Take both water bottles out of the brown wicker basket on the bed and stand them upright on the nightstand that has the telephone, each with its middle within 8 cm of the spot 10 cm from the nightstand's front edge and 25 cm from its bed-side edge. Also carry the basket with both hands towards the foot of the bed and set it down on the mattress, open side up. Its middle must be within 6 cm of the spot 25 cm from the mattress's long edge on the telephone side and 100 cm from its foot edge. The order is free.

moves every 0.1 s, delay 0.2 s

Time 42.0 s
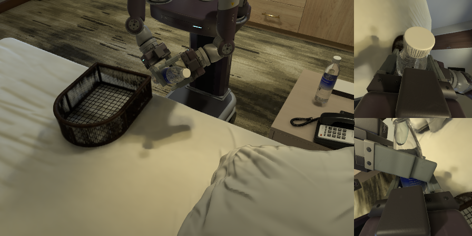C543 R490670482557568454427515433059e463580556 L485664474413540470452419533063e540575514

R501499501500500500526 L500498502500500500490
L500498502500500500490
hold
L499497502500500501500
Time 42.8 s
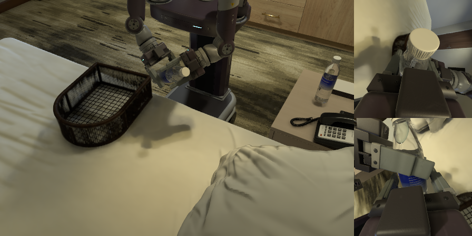C543 R490670482557568454427515433085e463580556 L484664474413539470452419533059e540575514

R479474519500500500503 L502498501
R473474522501503500500 L508499500499498498500
R469478523502507501504 L515500497498495495500
R467485522502511502500 L524501494496492492500
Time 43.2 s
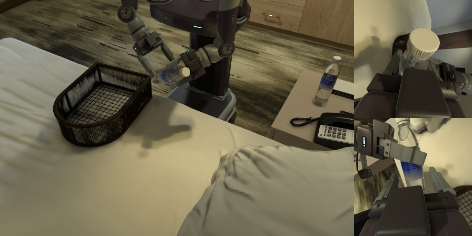C543 R482661488556568453427515434088e460573562 L485664474413540470452419534059e540575514

R468492519502513502500 L531501492495491490500
R469498517503515502500 L536501492495490489500
R471501515503515502504 L538502491495488488500
R473501514503515502500 L539502490494488488500
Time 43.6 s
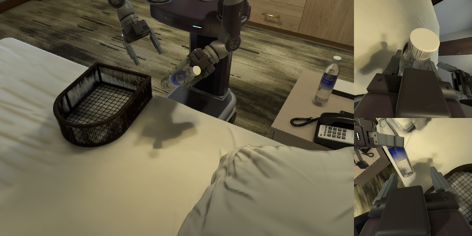C543 R468656496546571446416515447089e456565572 L496666471423548458438429532058e544572517

R475501513502514502500 L539502490494488488500
R481501511502511502500 L540502492494488488500
R485501509502508502500 L541501492494487487500
L540502494495486488500
